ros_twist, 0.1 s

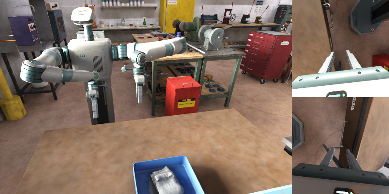R 446 11 849, 52 0 -86, 86 0 52, 48. L 486 291 971, 0 0 -100, -100 0 0, 50. Base. Camera 1407 146 1499, -86 17 -49, 20 98 0

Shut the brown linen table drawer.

right_twist: {linear: {x: -0.053, y: -0.087, z: 0.136}, angular: {x: 0.00, y: 0.63, z: 0.01}}
right_gripper: {position: 0.060}
left_twist: {linear: {x: 0.000, y: 0.000, z: 0.000}, angular: {x: 0.00, y: 0.00, z: 0.00}}
left_gripper: {position: 0.050}
cmd_vel: {linear: {x: 0.000, y: 0.000}, angular: {z: 0.00}}
